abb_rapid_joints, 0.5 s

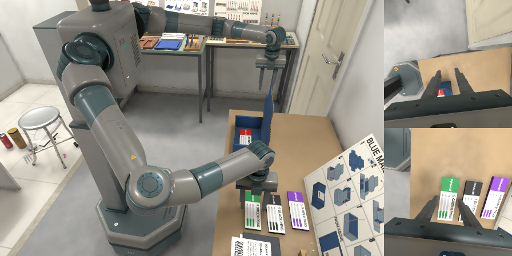R joints 55 44 -69 89 -117 83 -49, 637 -314 808, 5 0 -100, 100 1 5, 64. L joints 72 37 -70 84 -107 98 -47, 685 277 956, 0 4 -100, 100 0 0, 44. Torso joints 773. Base. Camera 540 -838 1590, -16 75 -64, 98 18 -4
T_ROB_R: MoveAbsJ [55.1,43.6,-68.6,88.9,-116.6,83.3,-49.2], vmax, fine, tool0;
T_ROB_R: g_MoveTo 64.3;
T_ROB_L: MoveAbsJ [71.7,37.3,-69.9,84.4,-107.3,98.3,-46.8], vmax, fine, tool0;
T_ROB_L: g_MoveTo 43.6;
Set_torso [772.6];
Set_base [0.0,0.0,0.0];

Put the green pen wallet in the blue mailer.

T_ROB_R: MoveAbsJ [54.4,43.1,-68.9,87.6,-117.1,82.1,-49.7], vmax, fine, tool0;
T_ROB_R: g_MoveTo 44.3;
